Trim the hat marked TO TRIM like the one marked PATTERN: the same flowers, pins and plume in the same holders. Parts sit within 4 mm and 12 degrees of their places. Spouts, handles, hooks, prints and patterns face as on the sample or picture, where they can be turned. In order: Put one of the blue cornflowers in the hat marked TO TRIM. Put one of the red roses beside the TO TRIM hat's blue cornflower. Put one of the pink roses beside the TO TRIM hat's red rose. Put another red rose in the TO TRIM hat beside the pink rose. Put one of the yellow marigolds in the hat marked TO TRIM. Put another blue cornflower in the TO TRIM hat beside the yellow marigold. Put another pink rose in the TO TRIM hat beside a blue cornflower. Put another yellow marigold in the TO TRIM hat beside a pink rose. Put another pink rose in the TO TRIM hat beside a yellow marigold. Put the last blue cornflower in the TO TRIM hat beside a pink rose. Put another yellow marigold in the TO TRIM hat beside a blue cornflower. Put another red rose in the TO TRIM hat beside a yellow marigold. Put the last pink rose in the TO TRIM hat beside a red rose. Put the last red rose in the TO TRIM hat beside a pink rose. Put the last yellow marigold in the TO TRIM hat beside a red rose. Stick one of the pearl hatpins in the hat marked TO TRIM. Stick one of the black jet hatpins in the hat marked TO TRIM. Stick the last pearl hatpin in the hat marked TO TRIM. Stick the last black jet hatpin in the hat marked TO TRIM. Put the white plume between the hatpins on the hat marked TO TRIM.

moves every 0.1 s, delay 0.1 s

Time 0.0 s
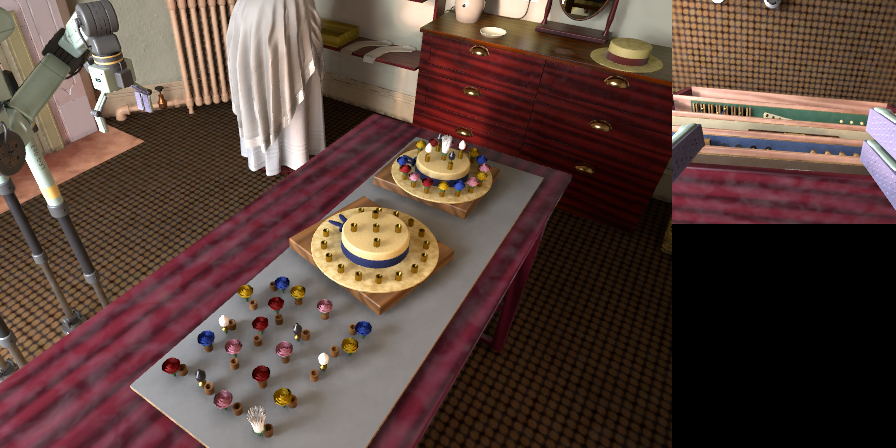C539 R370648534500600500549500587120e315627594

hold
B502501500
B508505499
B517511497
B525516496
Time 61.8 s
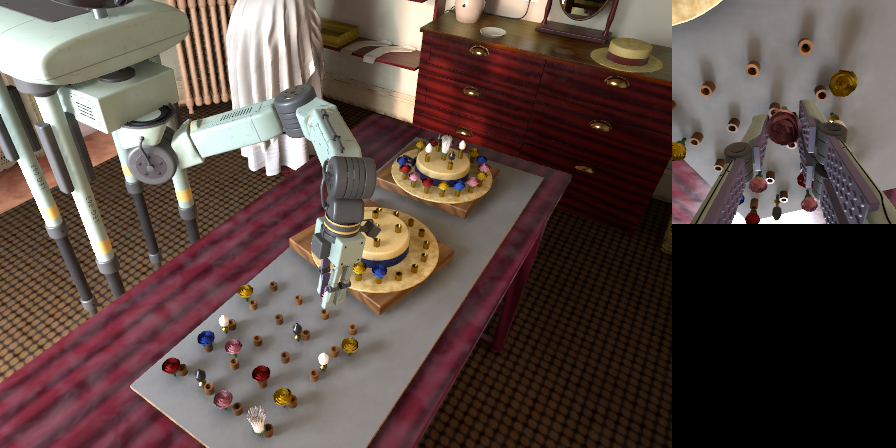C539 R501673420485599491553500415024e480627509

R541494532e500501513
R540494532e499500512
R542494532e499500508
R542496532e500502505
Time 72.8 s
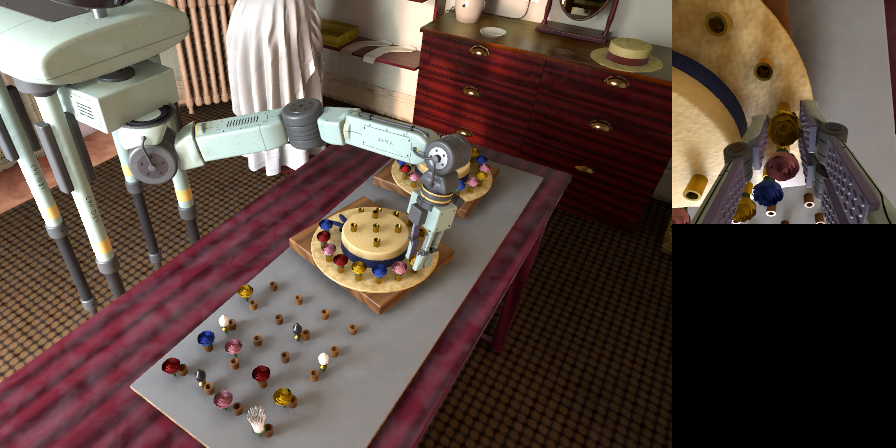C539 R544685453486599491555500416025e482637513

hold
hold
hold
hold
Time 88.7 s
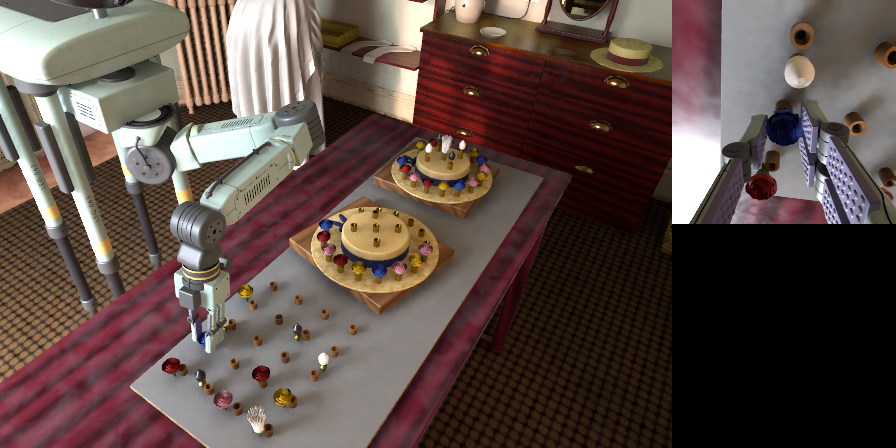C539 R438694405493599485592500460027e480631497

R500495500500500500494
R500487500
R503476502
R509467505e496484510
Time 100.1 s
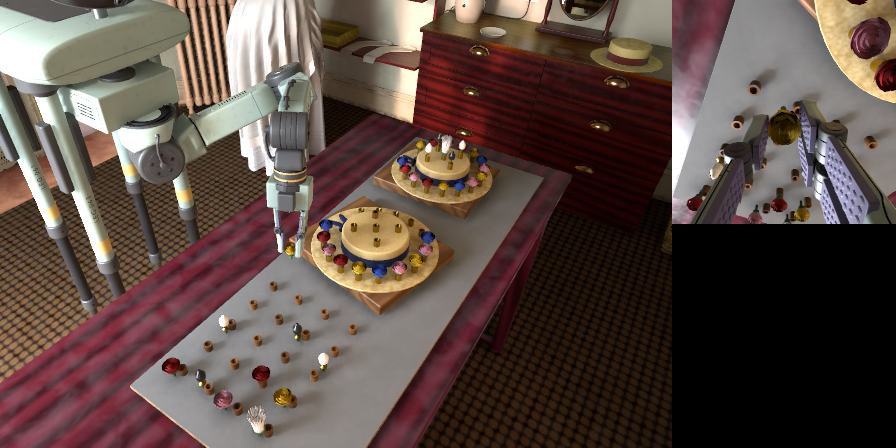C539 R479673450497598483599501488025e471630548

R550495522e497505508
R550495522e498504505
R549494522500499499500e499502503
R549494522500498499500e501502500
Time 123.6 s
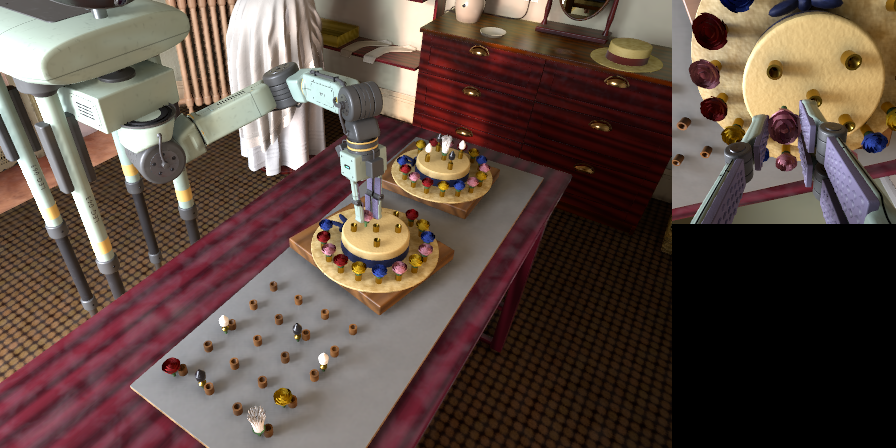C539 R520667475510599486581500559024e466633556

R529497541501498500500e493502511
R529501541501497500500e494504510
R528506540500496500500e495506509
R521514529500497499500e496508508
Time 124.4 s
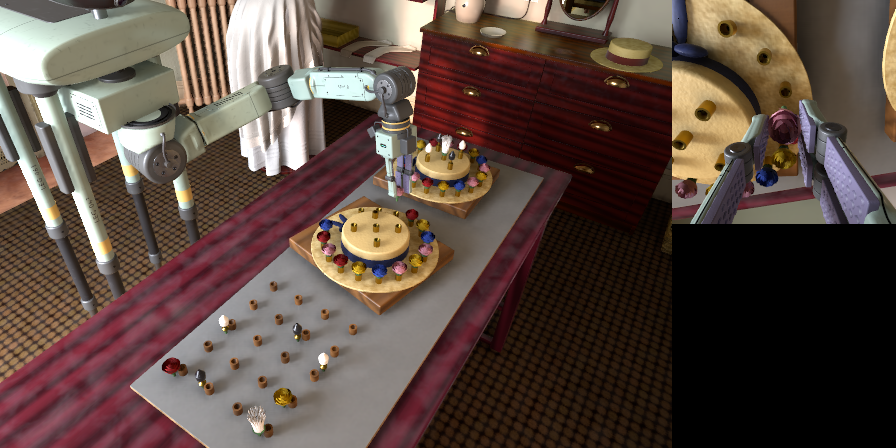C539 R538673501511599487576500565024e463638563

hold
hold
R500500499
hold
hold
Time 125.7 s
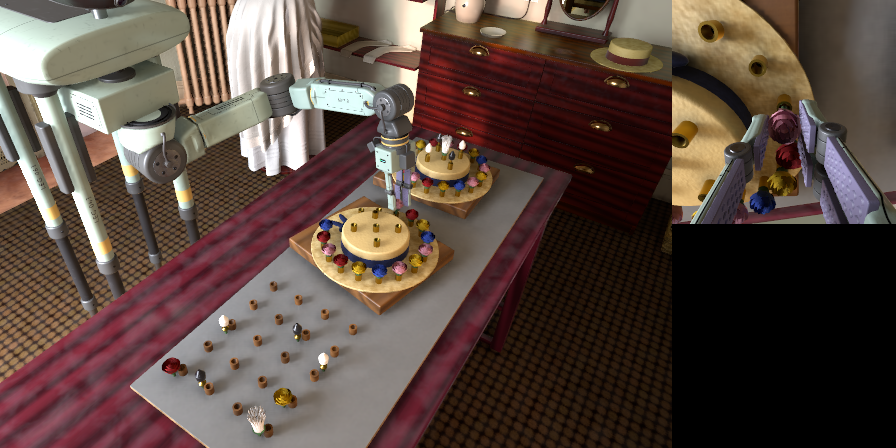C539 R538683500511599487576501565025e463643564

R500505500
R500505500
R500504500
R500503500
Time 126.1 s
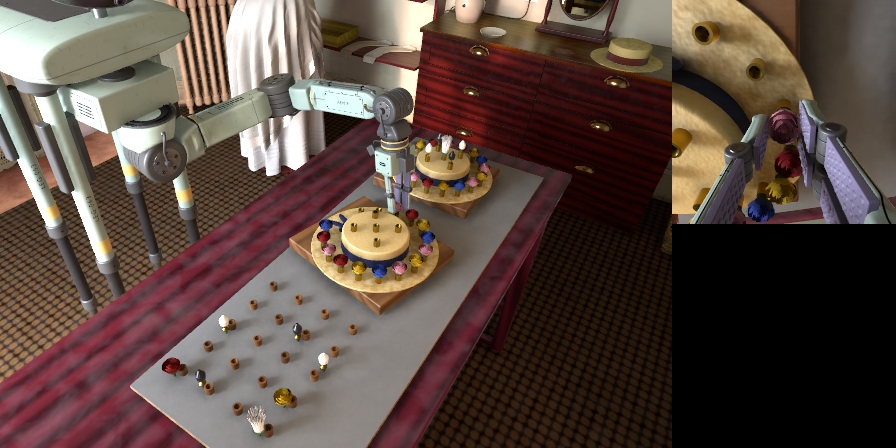C539 R538685501511599487576500565025e463644565

hold
hold
R500501500500500500514
hold
hold
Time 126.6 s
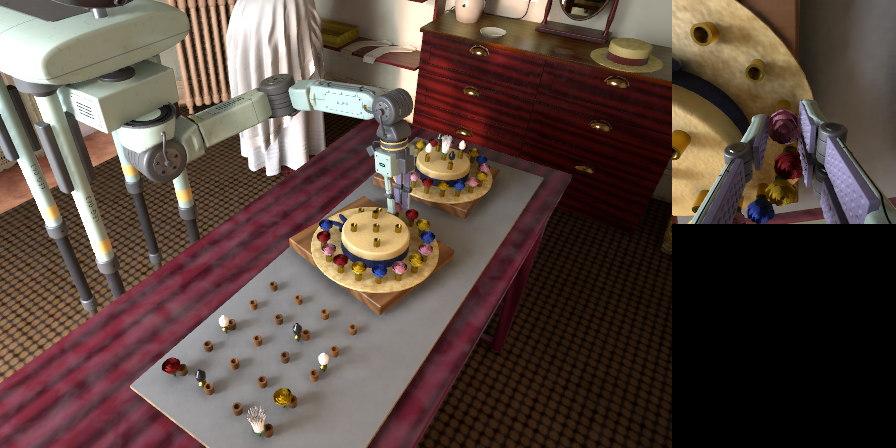C539 R538685501511598487576500565030e463644565

hold
hold
hold
R500497499
R500492499
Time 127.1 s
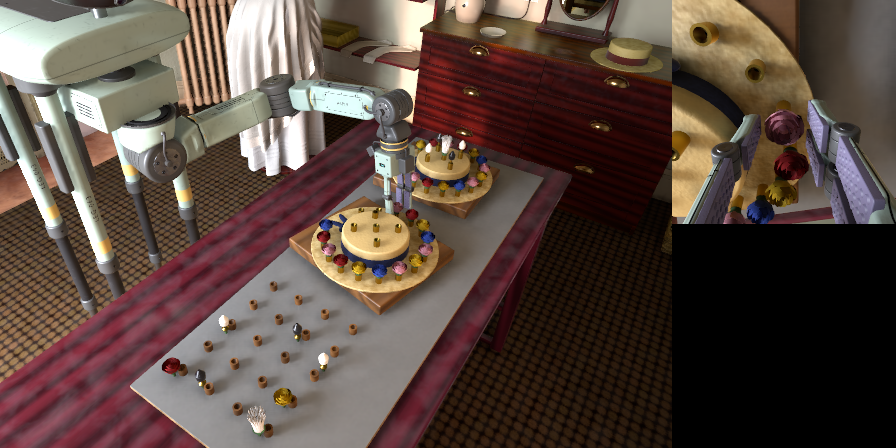C539 R538685501511598487576500565039e463644565

R498483498
R495472496
R487470488e499481496
R475477476
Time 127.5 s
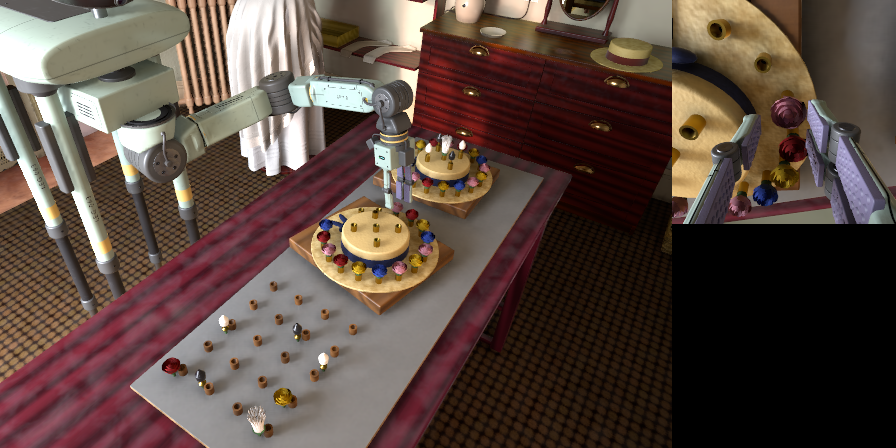C539 R536676499511598487576500565039e463638563

R466486468
R463495465500499500500e500494498
R462500464e501493496
R461503464e503494494
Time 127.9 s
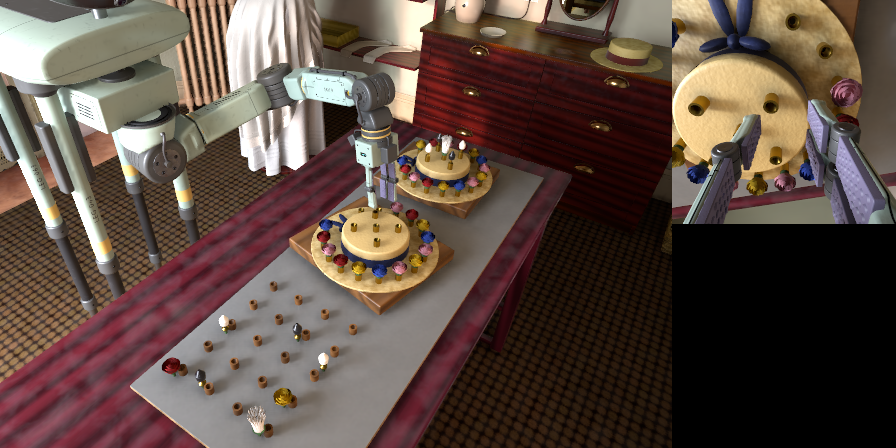C539 R522671485512598487575499566039e463635562

R461504464500500501500e506495490
R461504463e508495487
R461504463e509494484
R461503463500499501500e509492483
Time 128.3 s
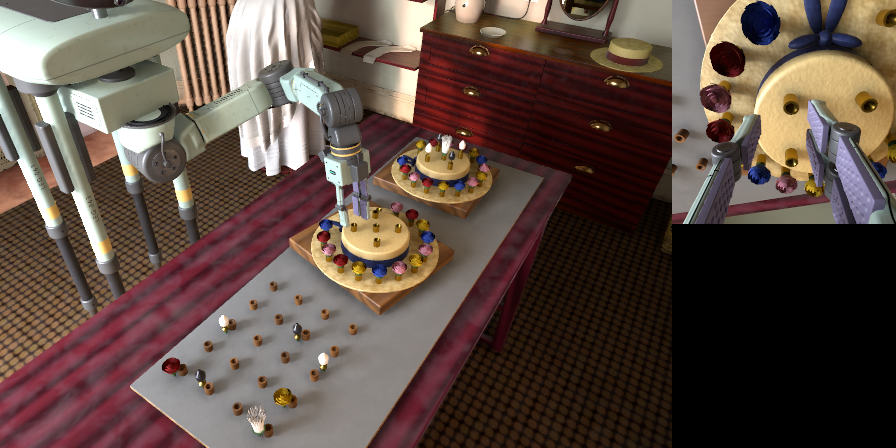C539 R505672469512599488575499566039e466632557

R463503465e510492480
R462504464e511492477
R462504464e511492475
R462503464499500500500e510490472
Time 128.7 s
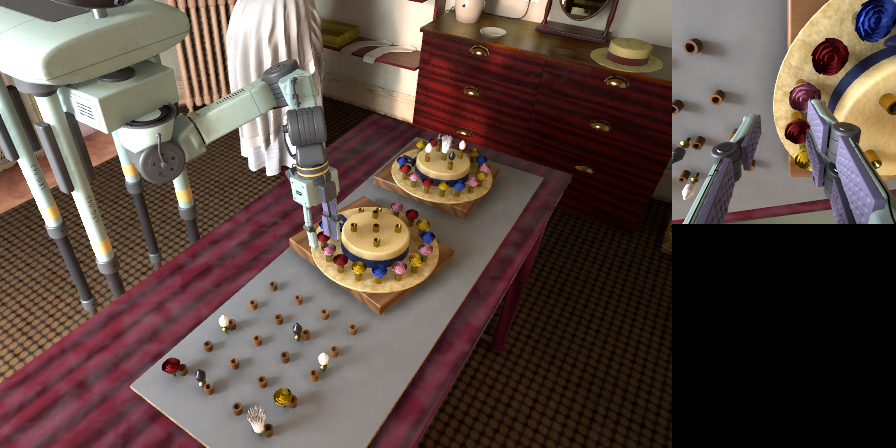C539 R489674453512599488574499567039e470628547

R462503464e510490468
R463503465e509489465
R462503464500499501500e510492461
R462503464e514506456
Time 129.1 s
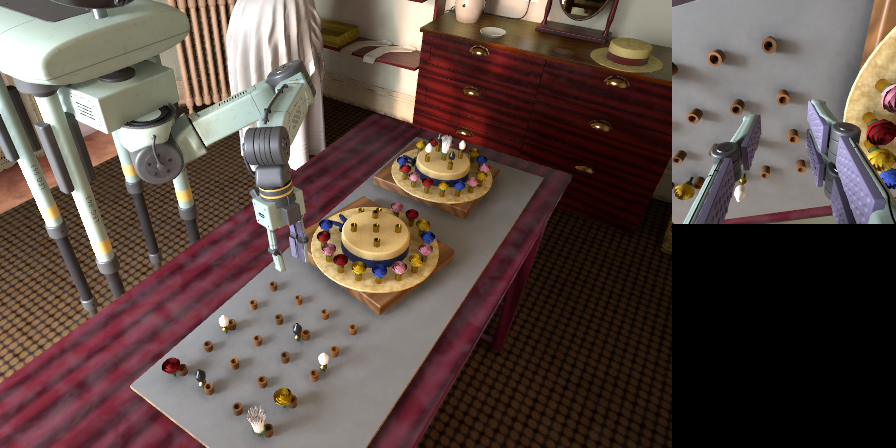C539 R472675437512599488574499567039e475623531

R462504464e512507454
R462504464499500500500
R462503464
R463503465e503507449
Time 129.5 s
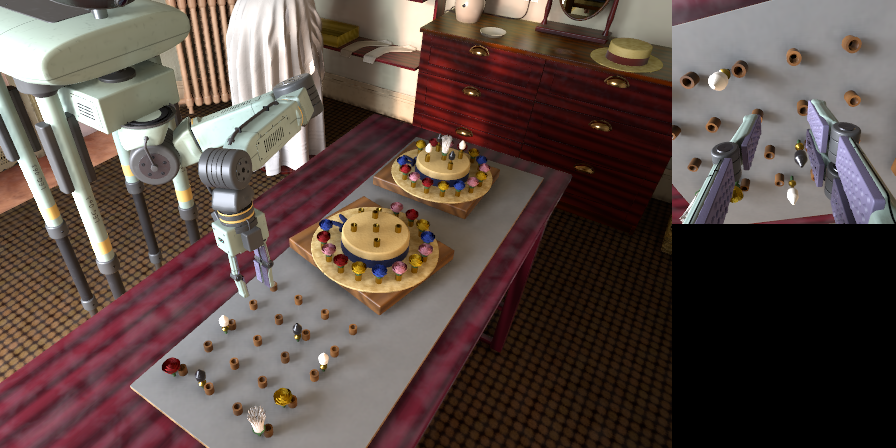C539 R458677423512599488573500568039e478624516

R463503465500499500500e500509446
R462504464e494501449
R462504464e489496451
R464505466e487496455
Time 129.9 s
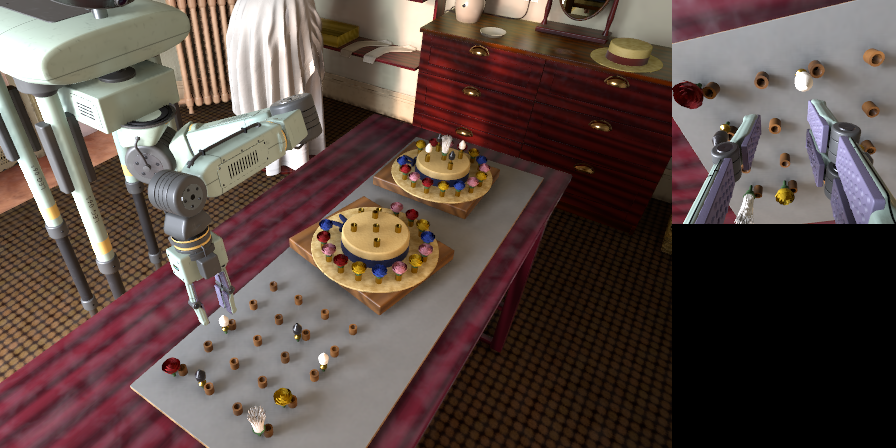C539 R440679405512599489572499569039e476625487

R467507469499499501500e486498459
R473509475
R481510482
R491509491
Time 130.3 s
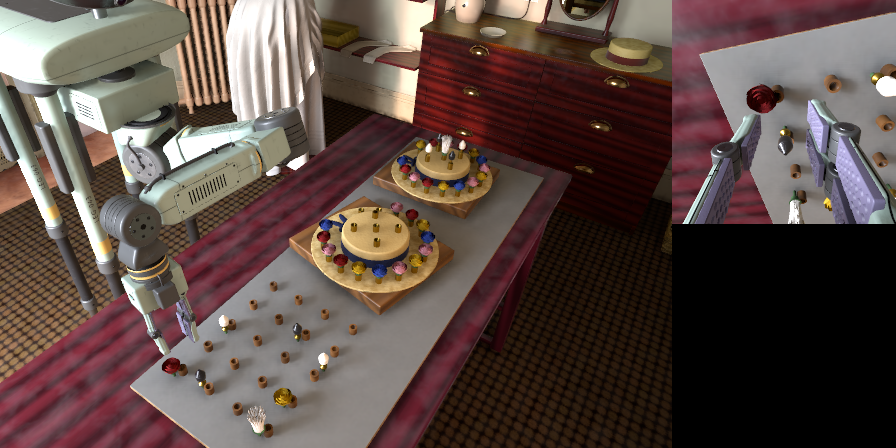C539 R426682392512599488572500570039e471625472

R496507496
hold
hold
hold
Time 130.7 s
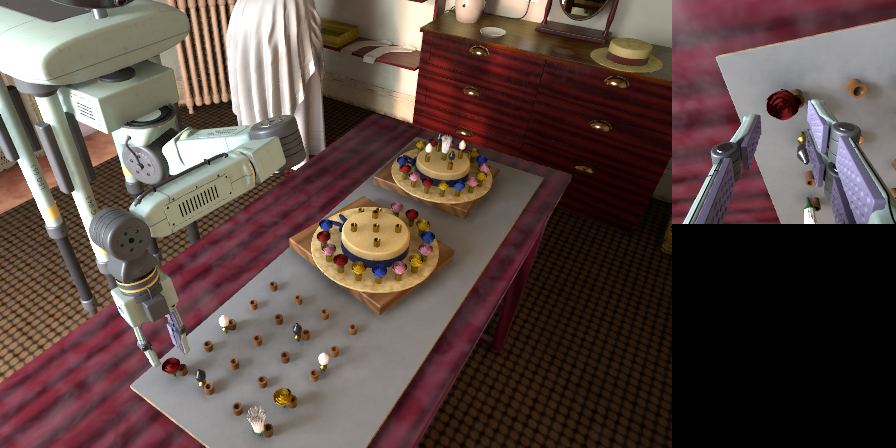C539 R425684390512599488572500570039e471626471

R500506500
R499512499
R499516499
R499516500
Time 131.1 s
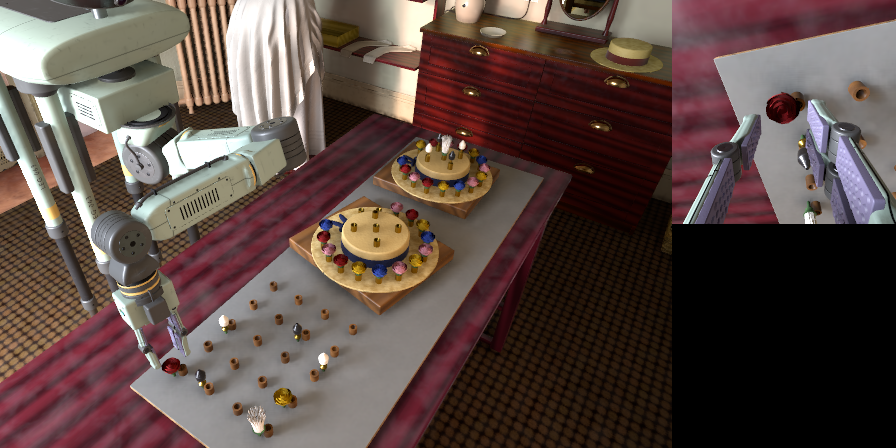C539 R425687390511599488572500570039e471627470

R500514501e501503500
R500510500
R500506499
R500504500
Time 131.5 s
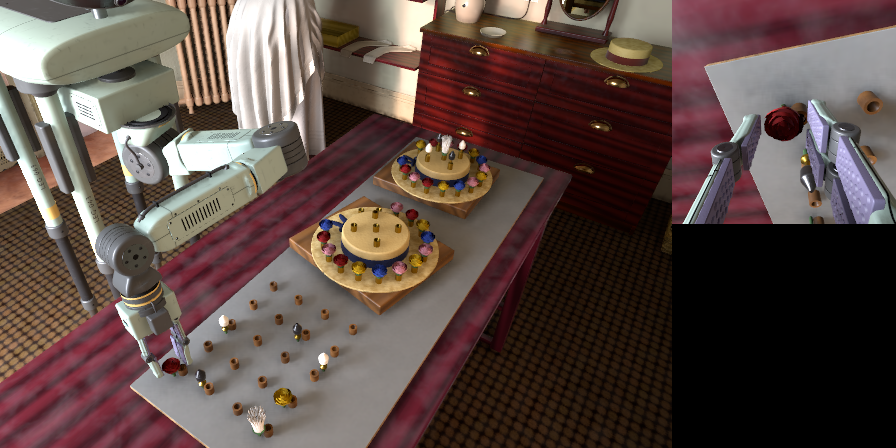C539 R424693390511599488572500569039e472630470

hold
hold
R500500500500500500483
hold
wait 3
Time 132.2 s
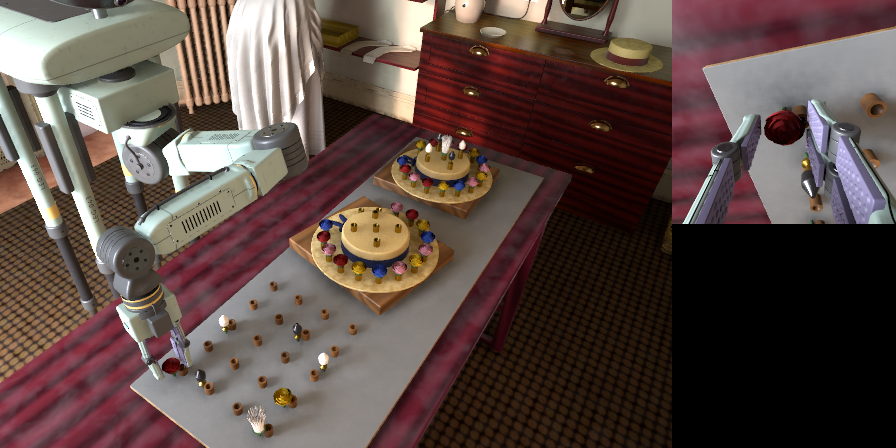C539 R424694390511599488572500569039e472630470

hold
hold
hold
hold
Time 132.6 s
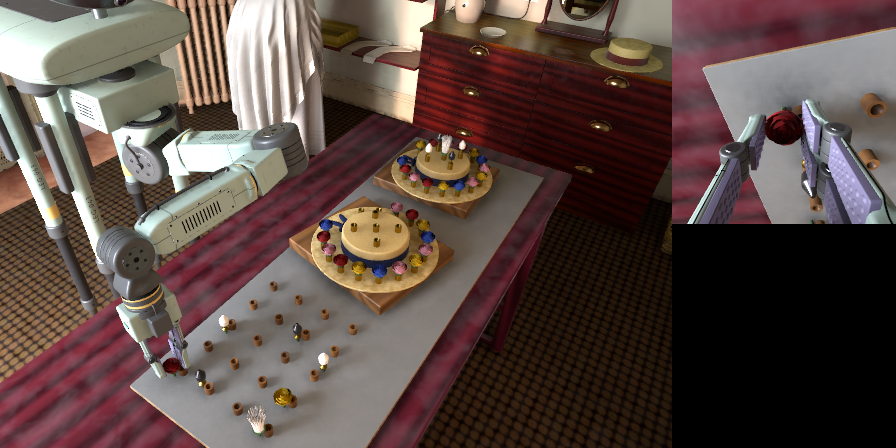C539 R424694390511599488572500569029e472630470

hold
hold
hold
R500495500500500500495
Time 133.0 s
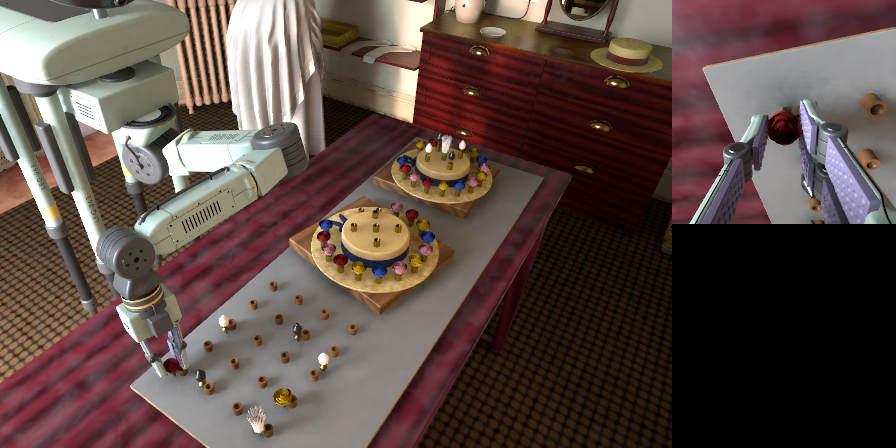C539 R424694390511599488572500569025e472630470

R501488501
R504477504
R508469508500499500500
R517471518500497500500e505484525
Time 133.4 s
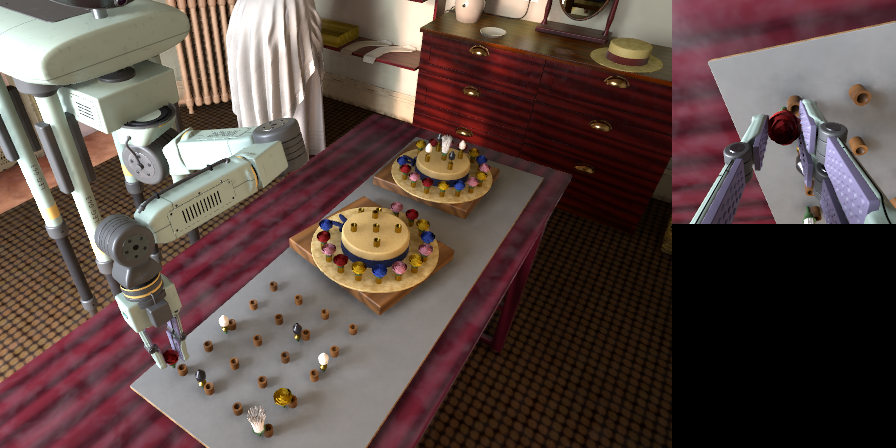C539 R426687391511599488572500569025e472628471

R527477529500497500500
R533484536500497500500
R535491537501497500500
R535495537501497500500e510502548
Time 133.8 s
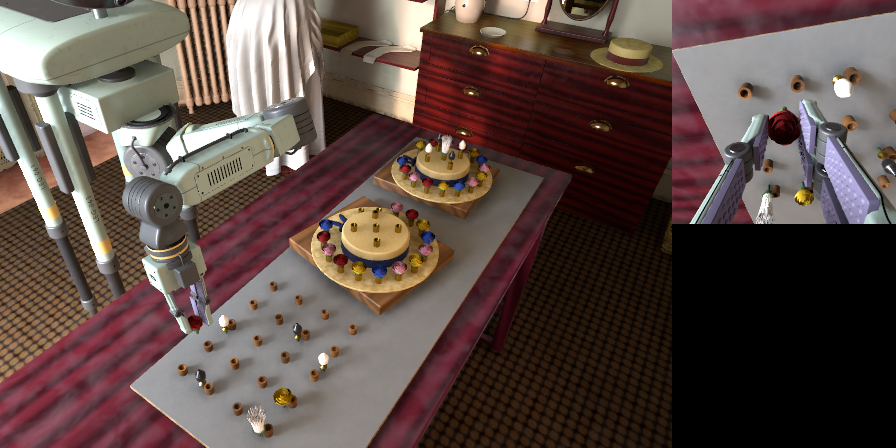C539 R439677406512599488568501573025e477624492

R535496538501497500500e507502549
R536496539e505505550
R535496538501498500500e502507548
R535496537501497499500e500508548
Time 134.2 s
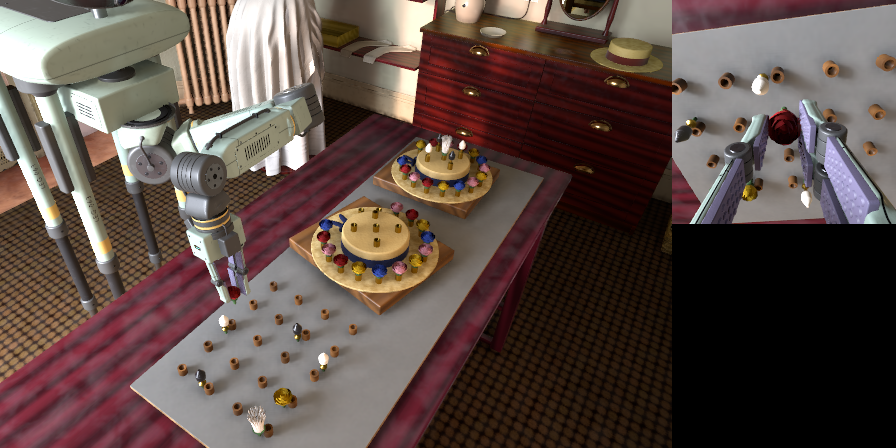C539 R454675423512599488566501575025e479626514

R536496538501496499500e497508547
R536496538500497500500e494509546
R536496538500497500500
R534496537501497500500
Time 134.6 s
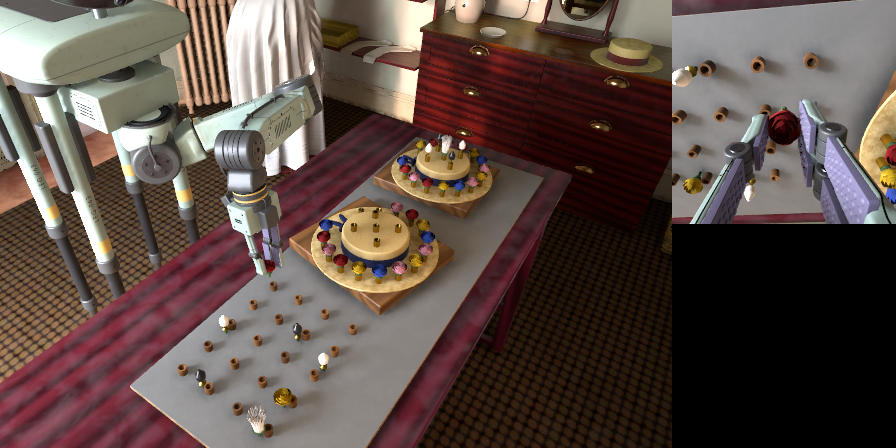C539 R469673440513599489562501578025e477631534

R534496537501497500500
R536496538500497499500e486508538
R536496538500497499500e485506535
R535496538501497500500e486507530
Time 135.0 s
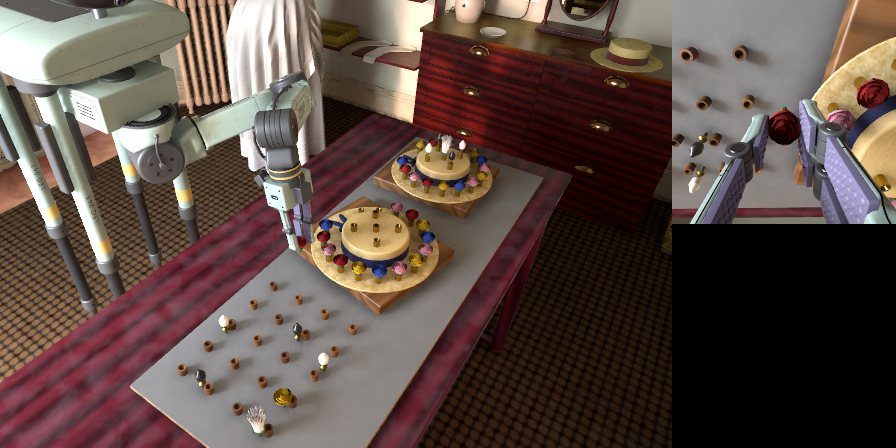C539 R484672457514598489559501581025e471635550

R535496538501497500500e485505527
R535496538501497500500e480491527
R535495537500497499500e480489524
R534495537500497499500e485498519
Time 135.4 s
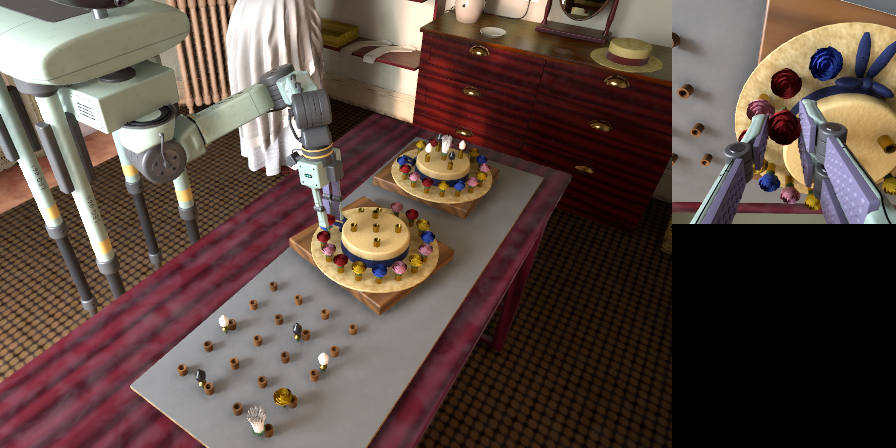C539 R499670473514599490555500583025e463634561

R536496538500497500500e489506516
R535497537500497500500e491504512
R534497537501497499500
R534499536501497499500
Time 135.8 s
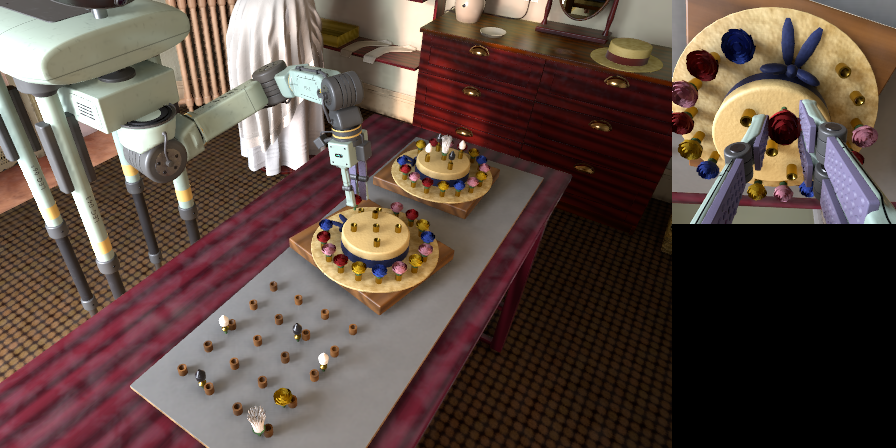C539 R514668490514599491552501586025e459636567

R532504534500497499500
R527510529500497499500e496506506
R519513521501497500500e497504504
R511512511
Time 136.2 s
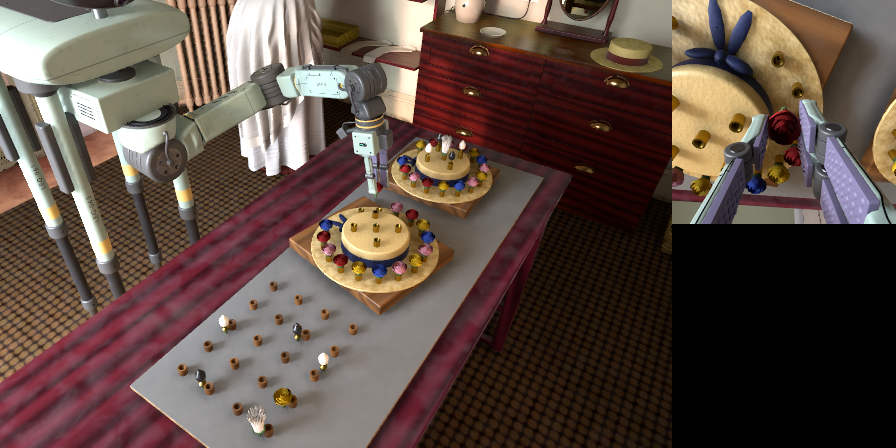C539 R525671502514599491548501588025e457639569

R504511504
R501506501500499499500
hold
hold
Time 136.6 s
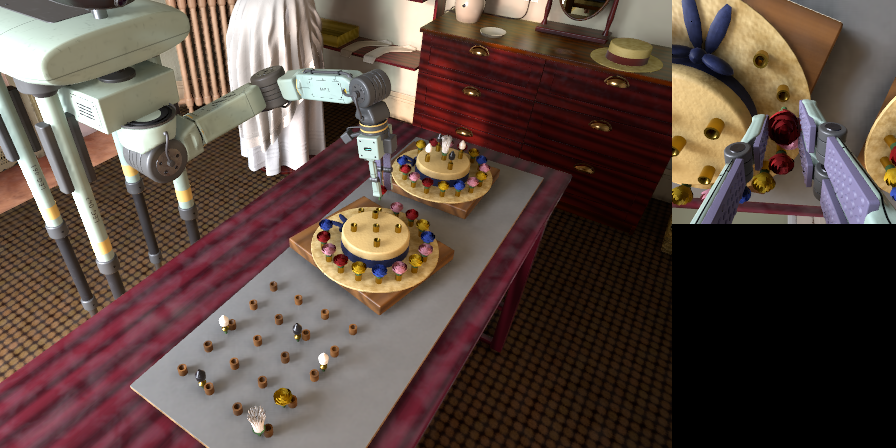C539 R527674504515599492547500589025e457641570

R500506499
R500513499
R500515499
R500513500
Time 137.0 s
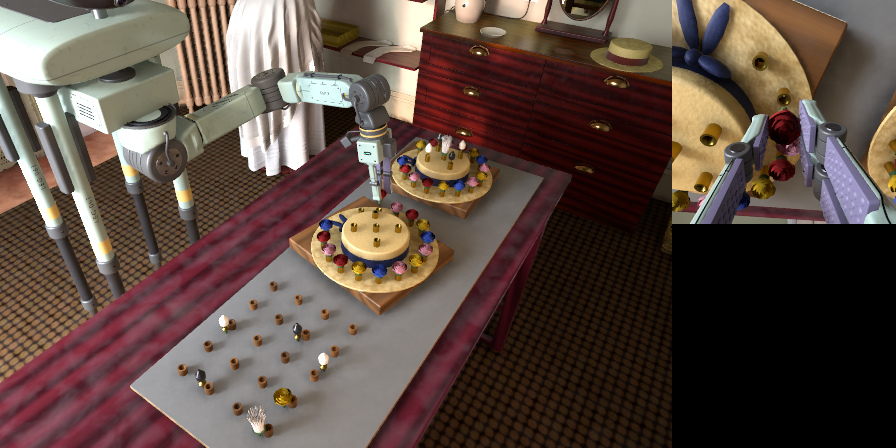C539 R527678504515599492547500588025e457643571

R500511500
R500508500
R500507500
R500507500
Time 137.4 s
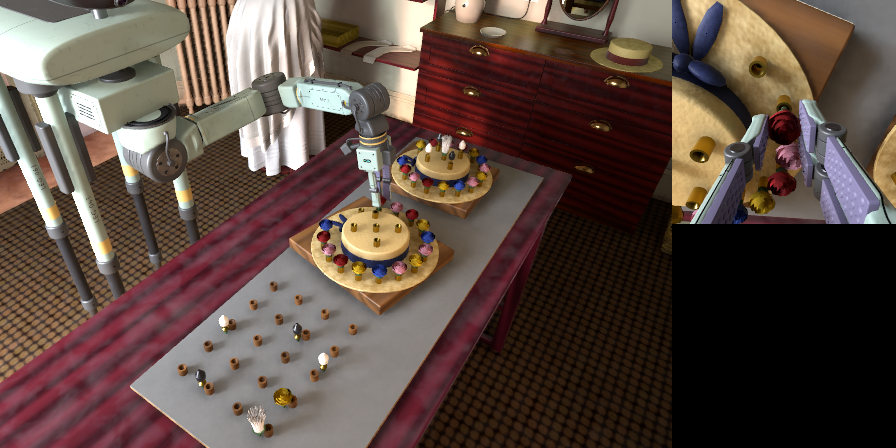C539 R527682504515599492547500588025e457645571

R500506500e499500501
R500505500
R500503500
R500502500
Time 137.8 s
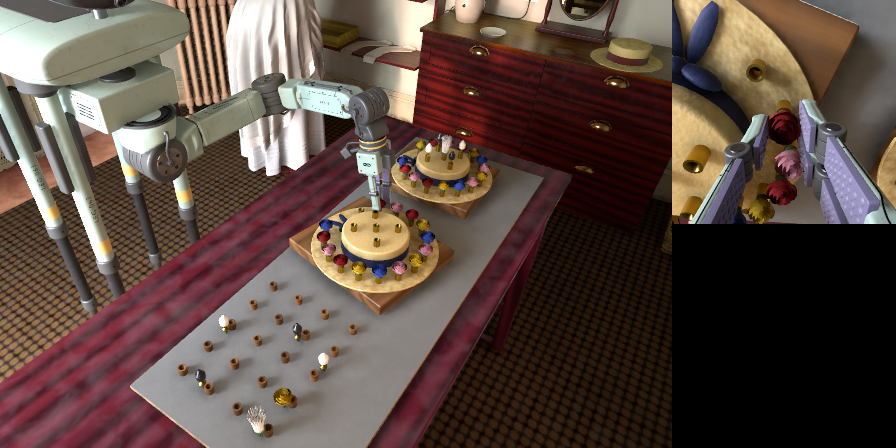C539 R527685504515599492547500588025e457646572

hold
hold
R500501500500500500514
hold
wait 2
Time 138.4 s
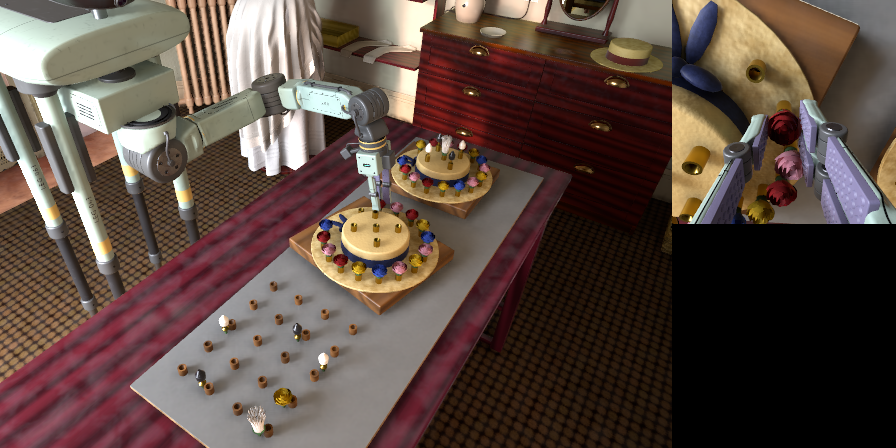C539 R527685504515599492547500588031e457647572

hold
hold
R500497500
R500491500
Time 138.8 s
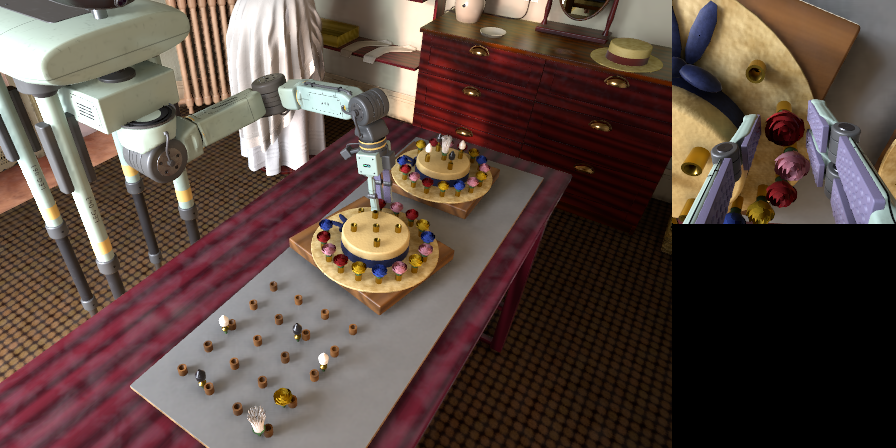C539 R527685504515599492547500588039e457646572

R499482498
R497472493
R493470481e506481490
R486477466e511482484
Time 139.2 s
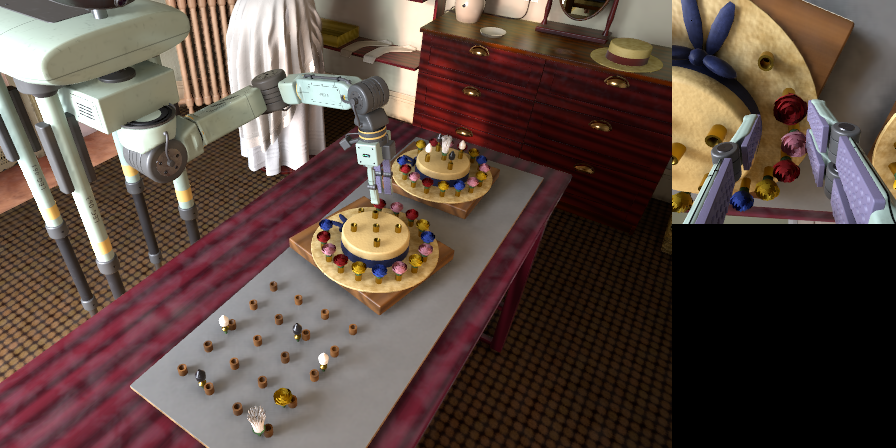C539 R526674500515599492547500588039e458641569

R481487454e514486480
R480496451500499500500e516490477
R480502451e516492476
R480504450
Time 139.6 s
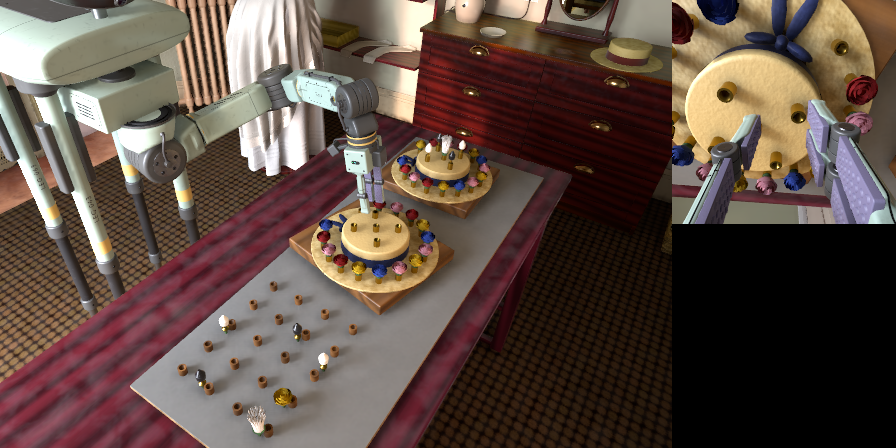C539 R517671479515599493546499589039e465636559

R480504450
R479504450e517495468
R479504450500499500500e516493466
R480504450e515493463
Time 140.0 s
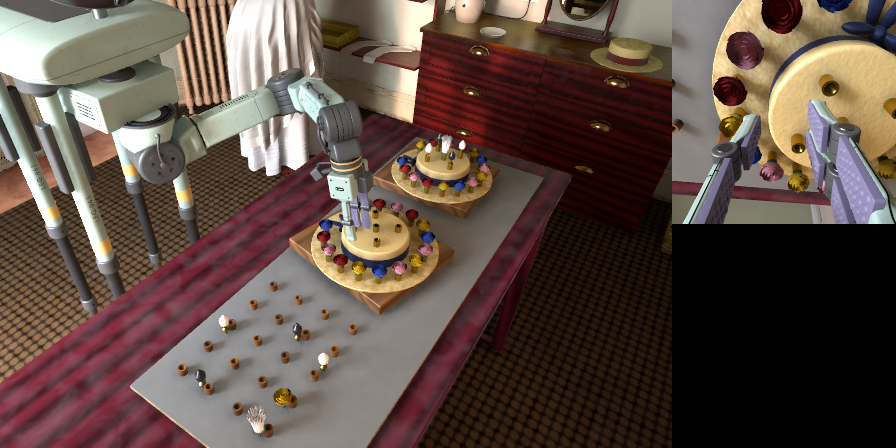C539 R509673458515599493545499589039e473633546

R480504449499499500500e514495461
R480504450e512495460
R480503451e510495459
R479504449e509496455
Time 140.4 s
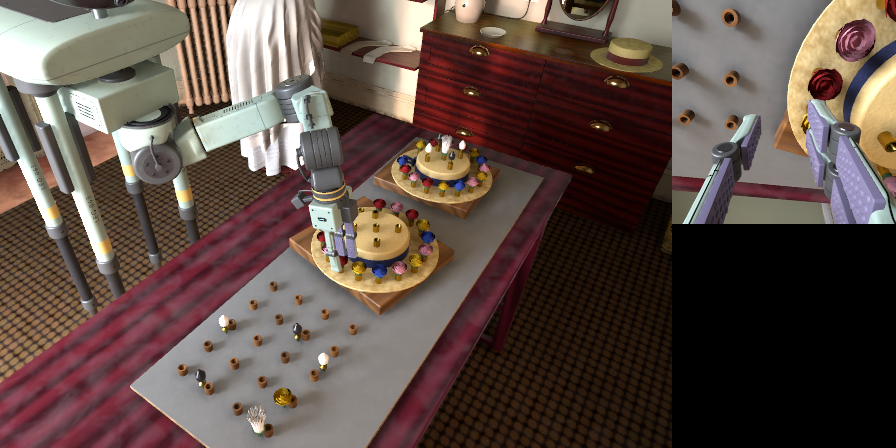C539 R500675435515599493544499590039e478631528

R480504450500499500500e506497456
R479504450e504498453
R480503451e501499454
R480503450499500500500e498498453
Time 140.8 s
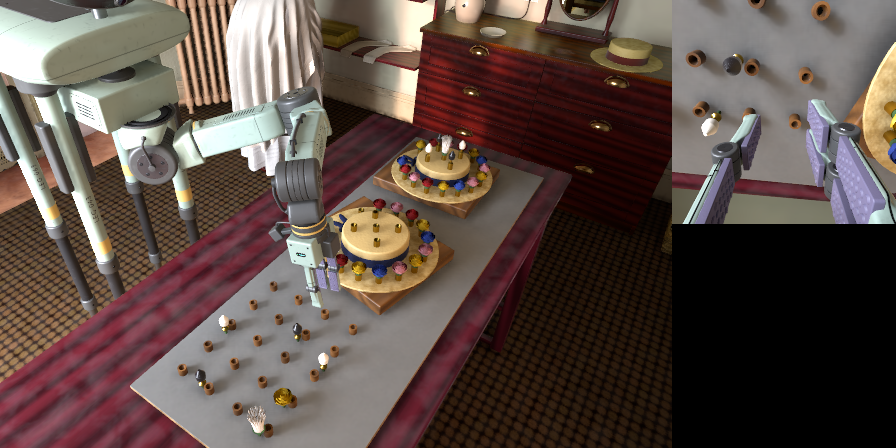C539 R493676416515599494543499590039e480630512

R480504450
R479504450499499500500
R480505451e490501451
R481506453
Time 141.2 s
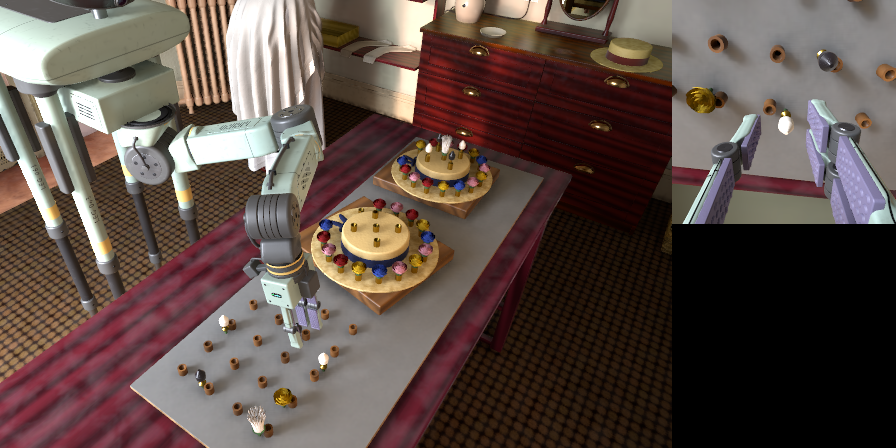C539 R484678394515599494542500591039e479630490

R482507457
R485510464
R491511476499499500500
R496510488
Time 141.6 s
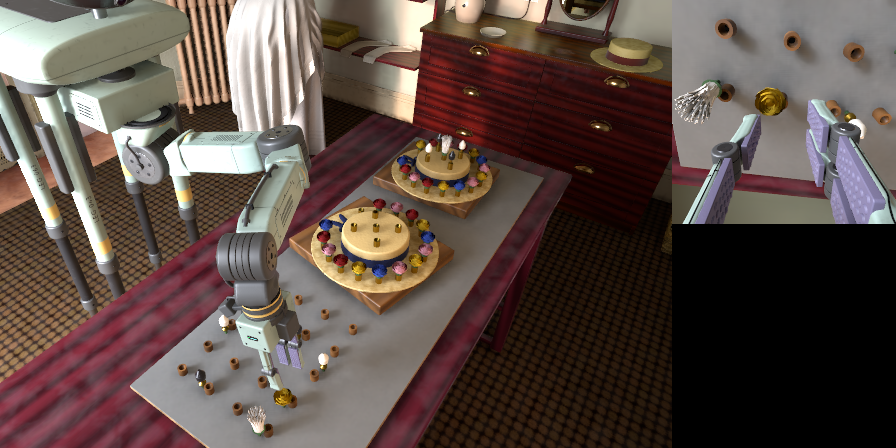C539 R477682376515599493542500591039e473633470

R499507496
R500503499
hold
hold
R501506500e500499501
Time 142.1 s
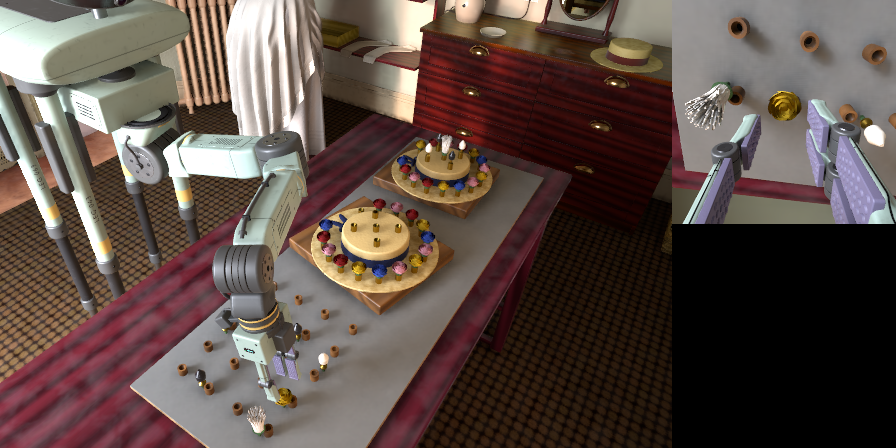C539 R477684375515599493541500591039e473634469

R501513500
R501516500
R501516500
R500514500
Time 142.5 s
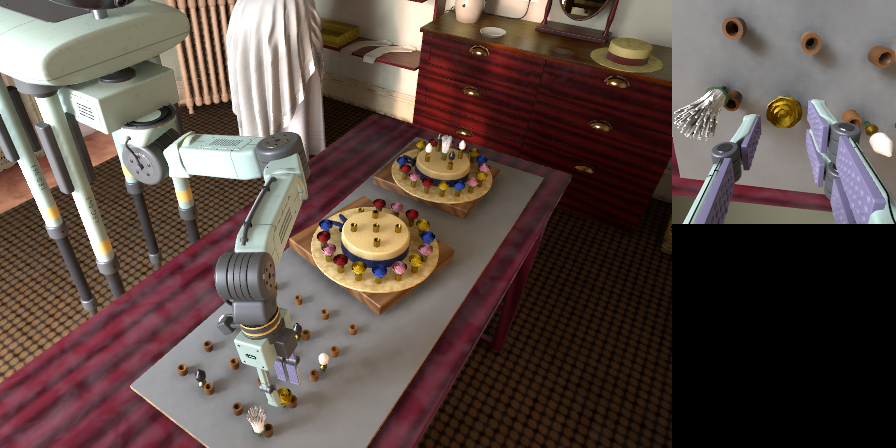C539 R477689375515599493541500591039e473636469

R500510500
R500506500
R500504500
hold
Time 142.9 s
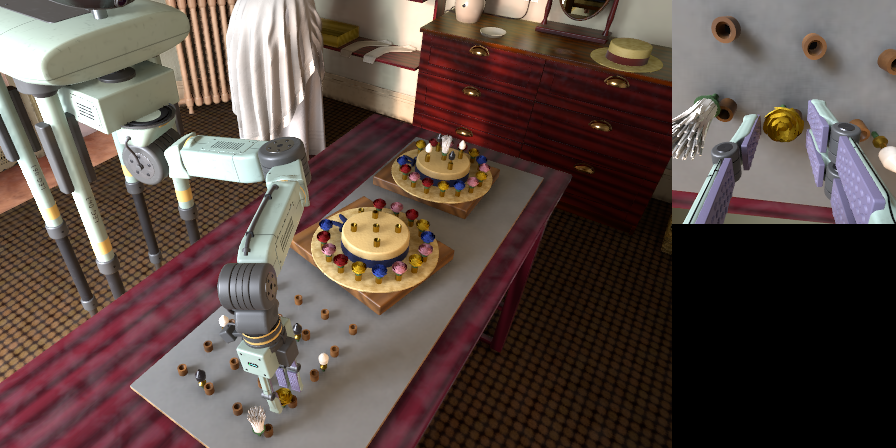C539 R477693375515599493541500591039e474638469

hold
R500500500500500500483
hold
hold
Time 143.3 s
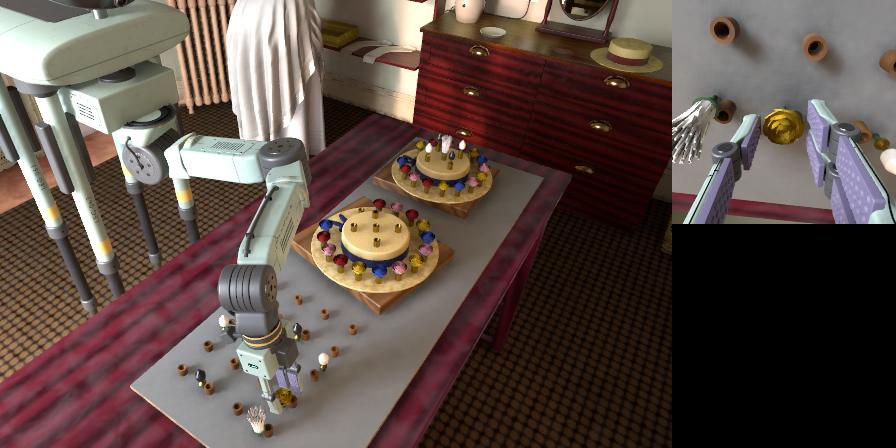C539 R477694375515599493541500591034e474638469

hold
hold
hold
hold
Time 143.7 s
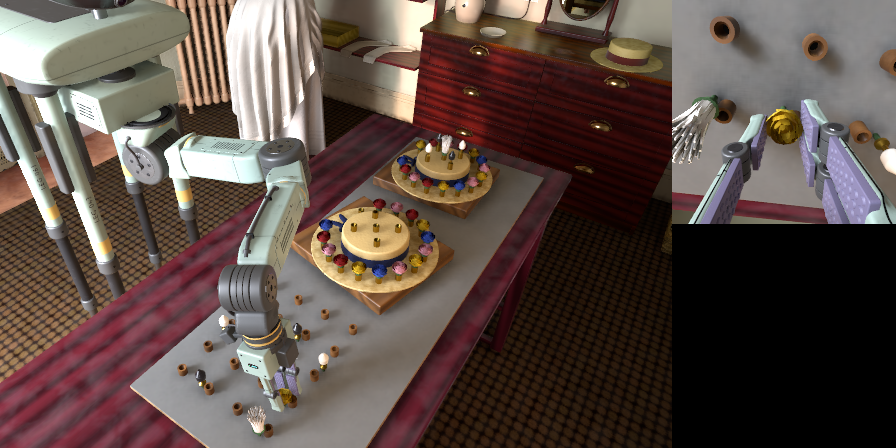C539 R477694375515599493541500591027e474638469

hold
R500500500500500500495
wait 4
R499494500
R500487501
R502476505e499486503
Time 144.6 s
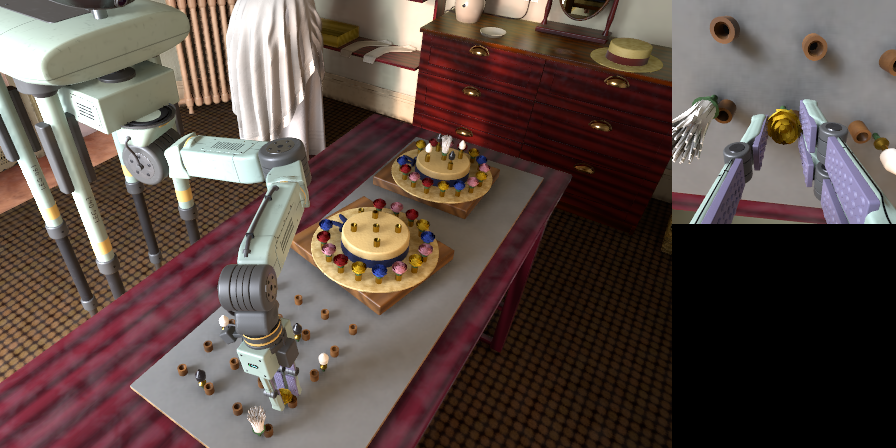C539 R477692375515599493541500591025e474637469

R504468512500499500500e500480509
R508469526500497500500
R513475540500497500500
R516483548501497500500e512489545
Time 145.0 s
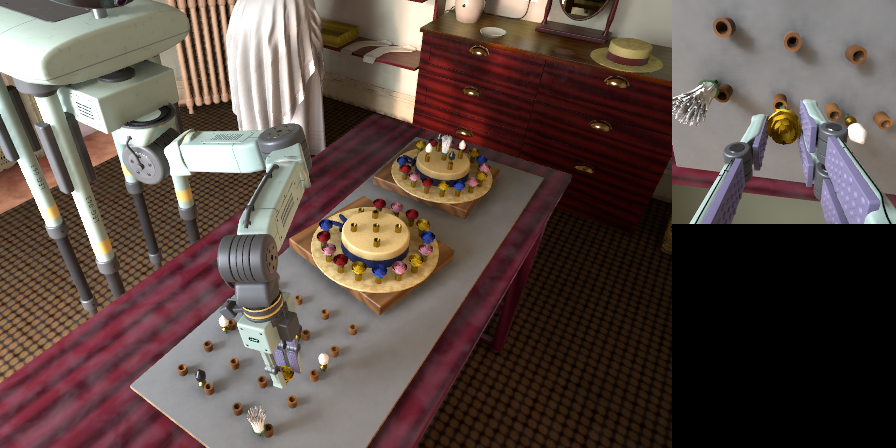C539 R479681380516598493540500592025e475631475

R516489550501496500500e510491547
R516493552501496501500e509495549
R517494553501497501500e507498550
R517494551501497500500e503497549
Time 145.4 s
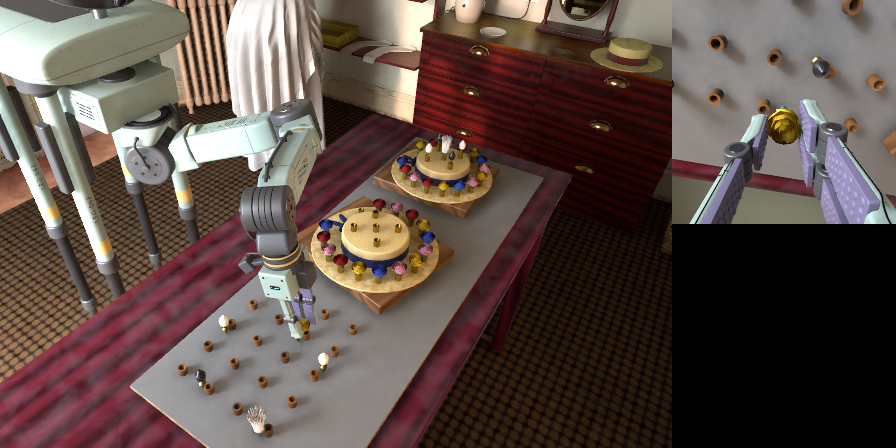C539 R485675402516598494535500594025e479628495

R517494551501497500500e500498549
R517494552501496501500e498500549
R516494551500496501500e496502546
R517494552500497500500e493502546
